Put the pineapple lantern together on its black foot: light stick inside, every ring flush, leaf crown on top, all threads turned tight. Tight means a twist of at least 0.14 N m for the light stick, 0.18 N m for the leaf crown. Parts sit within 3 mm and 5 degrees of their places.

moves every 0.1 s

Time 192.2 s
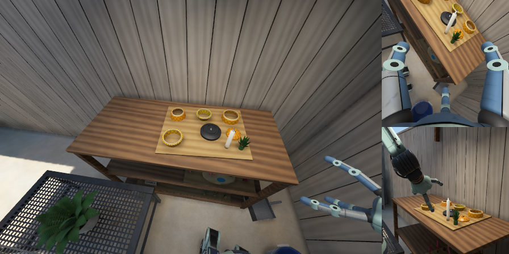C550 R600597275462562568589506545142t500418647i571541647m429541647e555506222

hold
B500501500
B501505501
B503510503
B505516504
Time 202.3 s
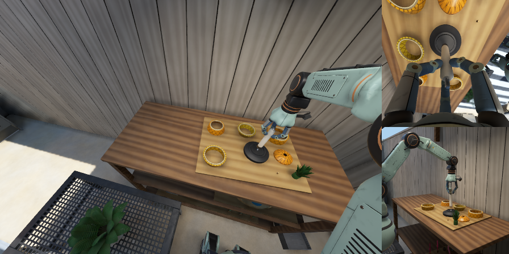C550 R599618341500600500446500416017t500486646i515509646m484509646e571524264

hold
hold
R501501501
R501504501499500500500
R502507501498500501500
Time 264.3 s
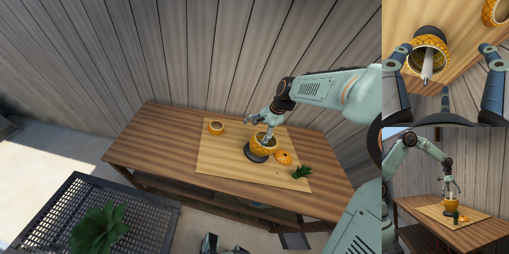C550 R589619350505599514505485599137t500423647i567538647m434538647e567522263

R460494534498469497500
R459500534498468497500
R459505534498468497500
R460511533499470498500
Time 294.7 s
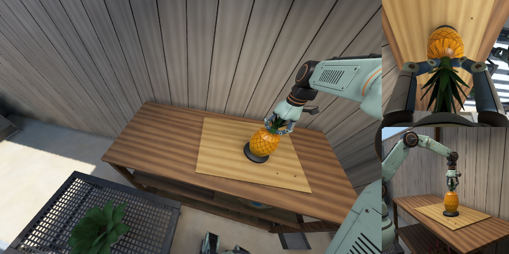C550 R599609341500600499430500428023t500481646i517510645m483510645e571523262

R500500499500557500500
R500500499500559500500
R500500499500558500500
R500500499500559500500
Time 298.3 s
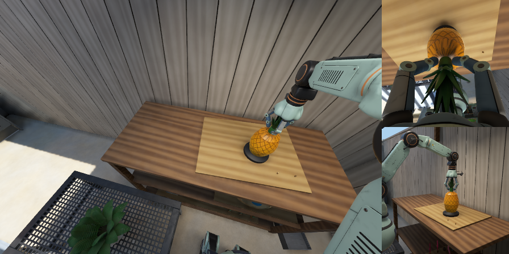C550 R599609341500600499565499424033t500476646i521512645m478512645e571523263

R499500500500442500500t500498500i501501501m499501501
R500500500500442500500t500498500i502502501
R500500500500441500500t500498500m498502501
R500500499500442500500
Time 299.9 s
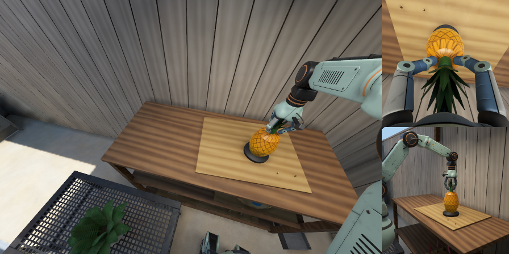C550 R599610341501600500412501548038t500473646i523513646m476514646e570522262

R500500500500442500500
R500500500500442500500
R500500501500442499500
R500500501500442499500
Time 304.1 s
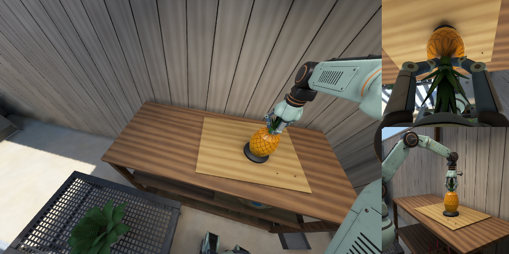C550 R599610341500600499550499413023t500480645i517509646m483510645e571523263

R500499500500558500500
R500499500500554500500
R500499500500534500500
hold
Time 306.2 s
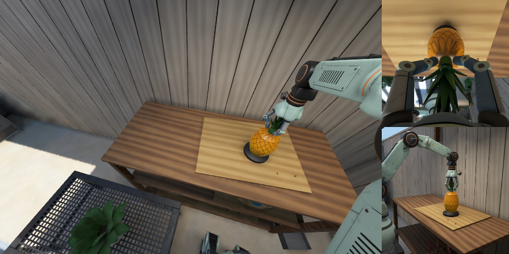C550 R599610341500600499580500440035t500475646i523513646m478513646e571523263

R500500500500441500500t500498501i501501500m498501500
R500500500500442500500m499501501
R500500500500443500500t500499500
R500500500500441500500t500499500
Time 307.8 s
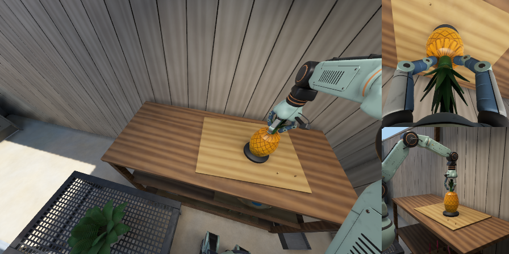C550 R599610341500600500404500528038t500472646i524513646m476514647e570522262

R500500500500442499500
R500500500500442499500
R500500500500442500500
R500500500500442500500
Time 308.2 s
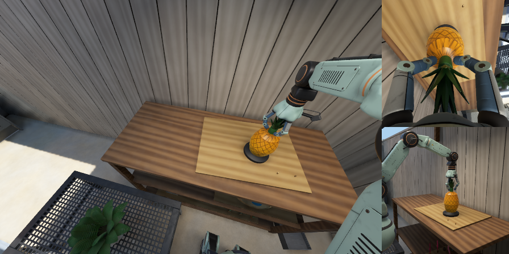C550 R599610341500600500417500444038t500472646i524513646m476514647e571523262

R500500500500446500500
R500500500500467500500
R500500500500489500500
hold
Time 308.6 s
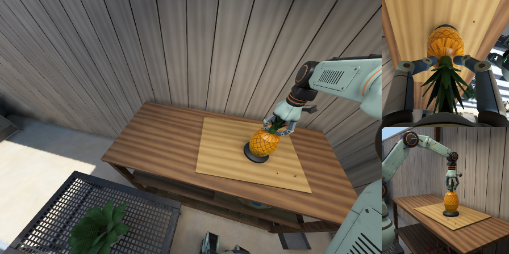C550 R599610341500600500446500416038t500472646i524513646m476514647e571523262

hold
hold
hold
R500501500
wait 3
Rt500511500i490495500m510494499
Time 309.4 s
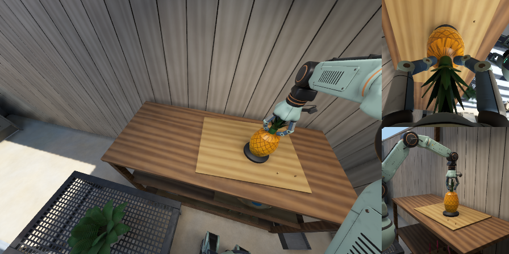C550 R599610341500600500446500416038t500472646i524513646m476514647e571523263

R500500500500501500500
R500500500500502500500t500506500i495497500m505497499
R500500500500504500500t500504497i493496496m507496496
R500500500500509500500t500512493i483490489m516490490
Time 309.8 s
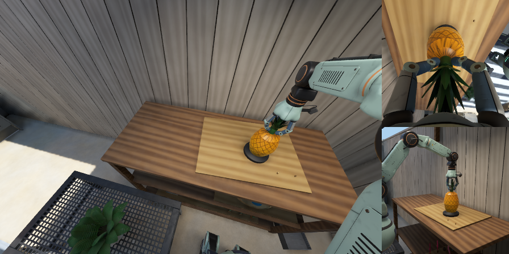C550 R599610341500600500443500418026t500479647i519511647m482511647e571523263

R500500500500516500500t500514493i481490489m518489490
R500499500500533500500i482490490
R500499500500549500500m516490491
R500499500500556500500t500514493i482490489m517489490
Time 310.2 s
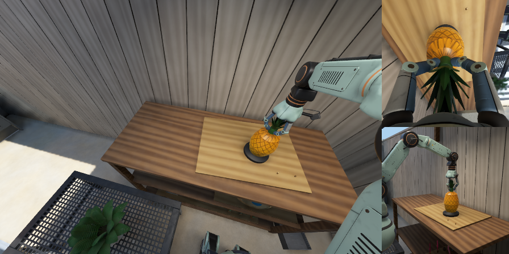C550 R599610341500600500412500452024t500480646i518510646m484510646e570523262

R500499500500558500500t500516492i479489487m519488488
R500499500500558500500t500518490i477487485m522486486
R500499500500559500500t500519490i476487484m523486485
R500499500500558500500
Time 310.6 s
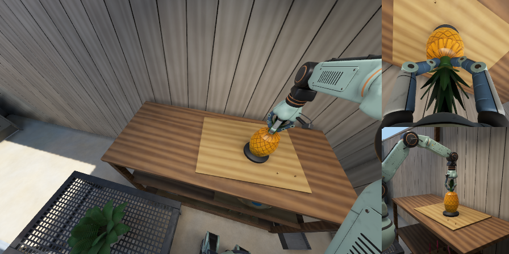C550 R599610341501600500407501536023t500480645i518510646m484510645e570523262

R500499500500558500500
R500499499500558500500
R500499499500558500500
R500499500500558500500
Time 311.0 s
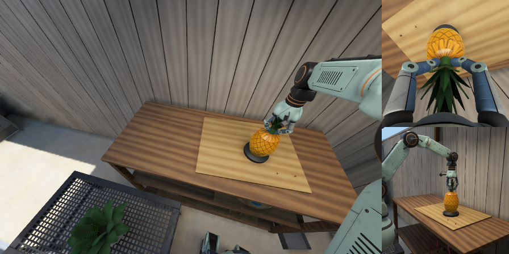C550 R599610341501600499458501591023t500480645i517510646m484510646e570523262

R500499500500558500500
R499499500500558500500
R499499500501558500500
R500499500501559500500
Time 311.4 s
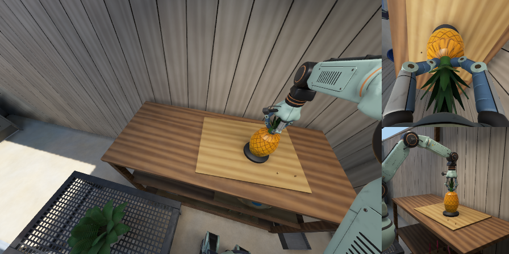C550 R599610341501600499552500585023t500480645i517510645m484510646e570523263

R500499500500558501500
R500499500500558501500i476487485m522485485
R500499500500558500500
R499499500500558500500
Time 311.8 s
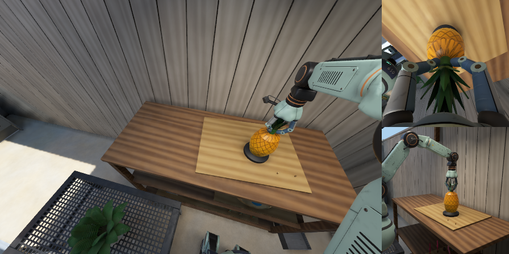C550 R599610341500600499599500515023t500480645i517510646m484510646e571523263

R499499500500558500500
R500499500501558500500
R500499500500558500500
R500499500500558500500
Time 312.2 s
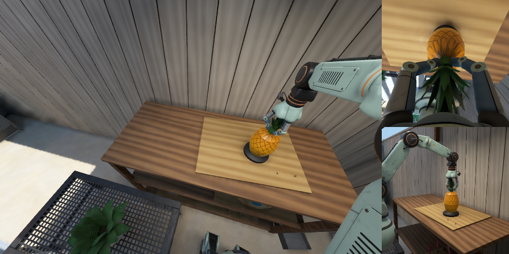C550 R599610341500600499575500434023t500480645i517510646m484510646e571523263

R500499500500558500500
R500499500500558500500
R500499500500554500500
R500499500500534499500
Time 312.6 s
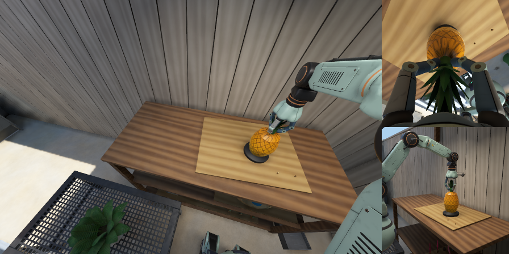C550 R599610341499600499500499400023t500480645i517510646m483510646e571523263

hold
Rt500516492i479488488m519486488
Rt500512494i484490491m515489491
R500499500500500500500
hold
Rt500507497i491495496m508494496
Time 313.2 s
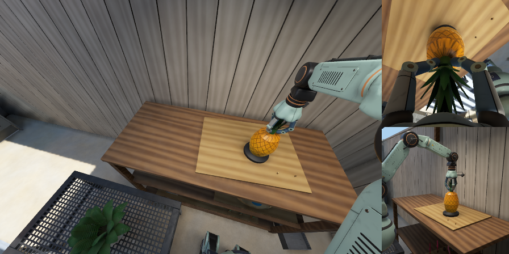C550 R599610341500600499489499401024t500479646i518510646m483509646e571523263

R500499501500498500500t500501500i499500500m501500500
R500499501500494500500t500498500i502501500m498501500
R500500500500489500500t500496500i503502500m497502500
R500500500500476500500i503501499m497501499
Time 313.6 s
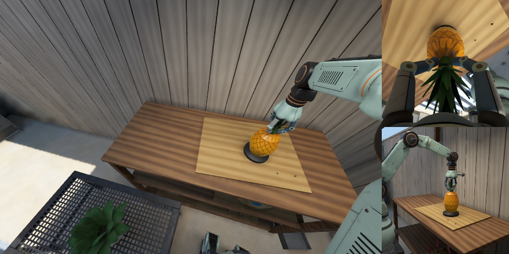C550 R599610341500600499502499400030t500477646i520512646m481511646e571523263

R500500500500459500500m498501500
R500500500500447500500t500498500i502501500m497502500
R500500500500444500500i502501501m497502501
R500500500500443500500t500498501i502501501
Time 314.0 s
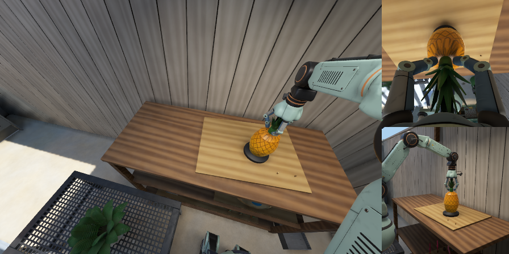C550 R599610341500600499572499431036t500474646i522513646m477513646e571523263

R500500500500443500500
R500500500500443500500i501501500
R500500500500443500500
R500500500500443500500
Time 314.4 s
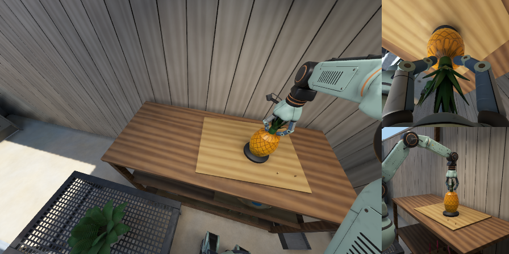C550 R599610341500600499600500499038t500473647i523513646m477513647e571523263

R500500500500444500500
R500500500500443500500
R500500500500443500500
R500500500500443500500
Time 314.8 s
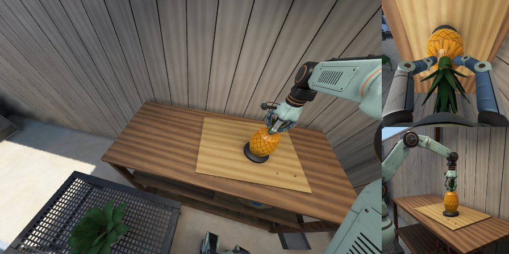C550 R599610341500600499558500581038t500473647i524514646m477513647e570523263

R500500500500443500500
R500500500500444499500
R500500500500443499500
R500500500500442500500
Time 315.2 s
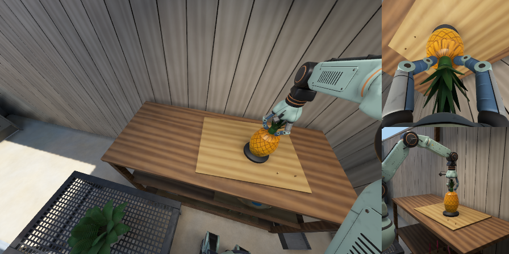C550 R599610341501600500487500599038t500473647i524514646m477513647e570523262

R500500500499443500500
R500500500500444500500
R500500500500443500500
R500500499500443499500
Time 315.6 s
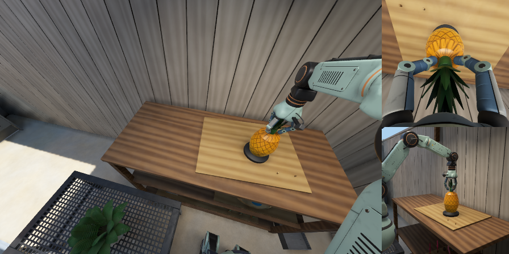C550 R599610341500600500411501546038t500473647i524514646m477513647e571523263

R500500500500442499500
R500500500500443500500
R500500500500443500500
R500500500500456500500
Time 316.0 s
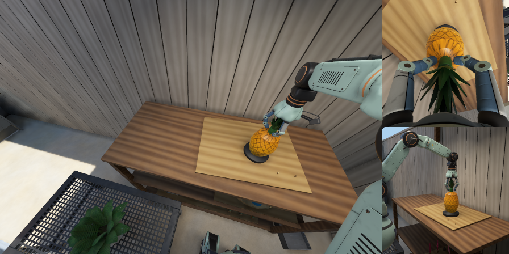C550 R599610341500600500404500473038t500473647i524514646m477513647e570522262

R500500500500479500500
R500500500500494500500
hold
hold
R500500500500501500500t500512500i490494500m510494500
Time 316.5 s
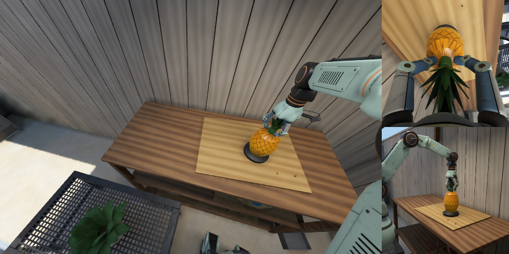C550 R599610341500600500411500455038t500473647i524514646m477513647e570523262

hold
R500500500500502500500t500504499i497498499m502499499
R500500500500504500500t500508495i491495494m510495494
R500500500500509500500t500518490i479488486m522487486
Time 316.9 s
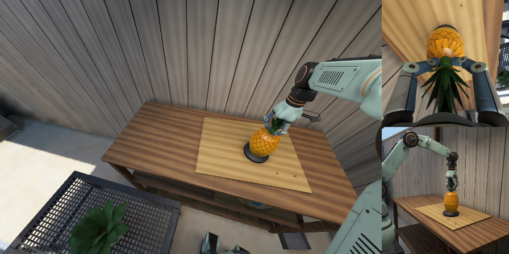C550 R599610341500600500409500458026t500479647i519511646m482511646e570523262

R500500500500517500500t500526485i469483478m531482478
R500499500500532500500m530482478
R500499499500546500500
R500499499500552500500i470483478
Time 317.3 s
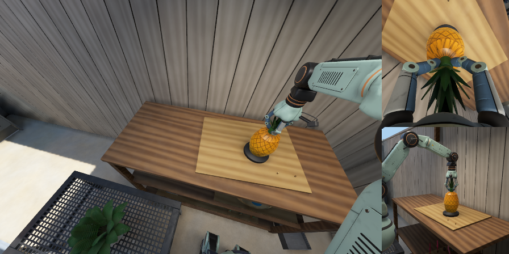C550 R599610341500600500400501502023t500481646i518510645m484510645e570523262

R499499500500554500500
R499499500500553500500
R500499500500553500500
R499499500500554500500
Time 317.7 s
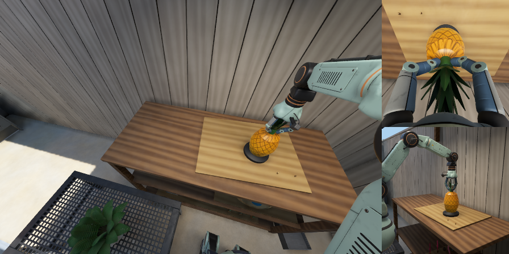C550 R599611341501600499433501574023t500481646i518510645m484510645e570523263

R499499500500554500500
R499499500500554500500
R499499500501554500500
R499500500501554500500m528482479
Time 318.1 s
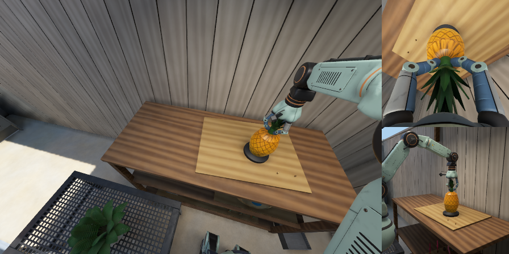C550 R599611341501600499507501600023t500481646i518510645m484510645e570523263

R499500500500554501500
R500499500500554501500
R500500501500554500500
R499500500500554500500
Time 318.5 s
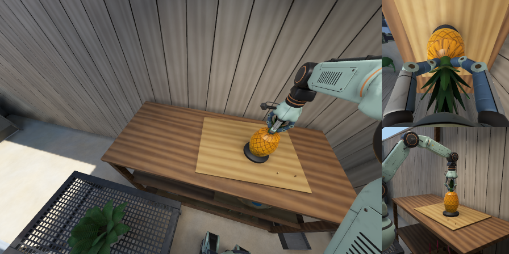C550 R599611341500600499570501571023t500481646i518510645m484510645e571523263

R500500500501554500500
R500500501501554500500
R500500501500550500500
R500500501500532500500i469485479m527480479
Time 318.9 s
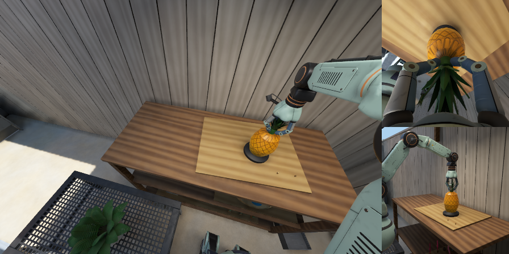C550 R599611341500600499600500490023t500481646i518509645m485511645e571523263

hold
R500500501500502500500
hold
R500500501500504500500
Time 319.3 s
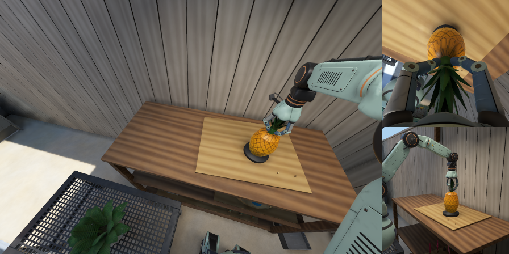C550 R599611341500600499598500480023t500481646i518509645m484511645e571523263

R500500501500524500500
R500500501500545500500
R501500501500555500500i468486478m526479479
R501500501500554500500
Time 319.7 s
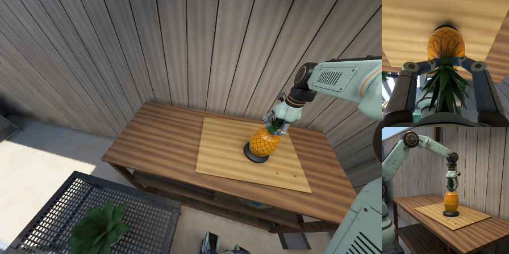C550 R599611341500600499573499432023t500481646i519508645m485511645e571523263

R501500501500535500500
R501500500500513500500i467487478m525477479
hold
hold
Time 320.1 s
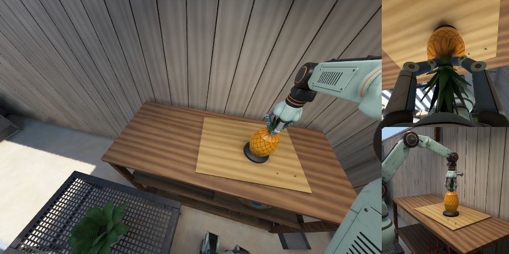C550 R599611341500600499549499413023t500481646i519508645m485511645e571523263

R501500500500516500500
R501500500500532500500t501525486i466488478m524476479
R501500500500538500500
R501500500500536500500
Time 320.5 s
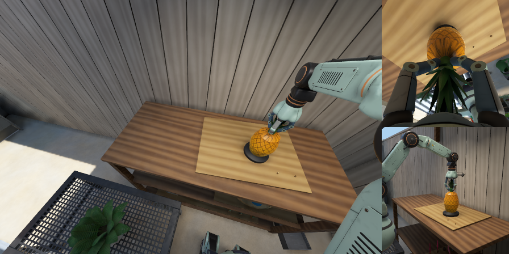C550 R599611341500600499514500401023t500481646i519508645m485511645e571523263

R501500500500523499500
Rt501524486i466490478m524475479
R500500500500502500500
hold
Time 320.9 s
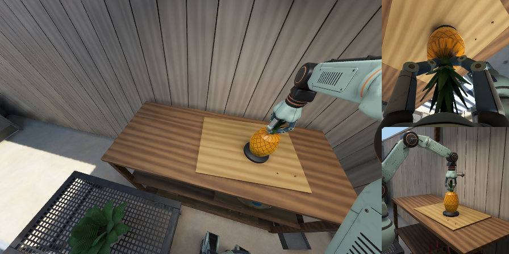C550 R599611341500600500495500400023t500481646i519508645m485511645e571523263

Rt501519490i475489485m521482484
R501499500t500507497i490497496m507492496
Rt500499500i501501500m499500500
R501497500t500497500i502502500m497501500
R501495500t500495500i504503500m496502500
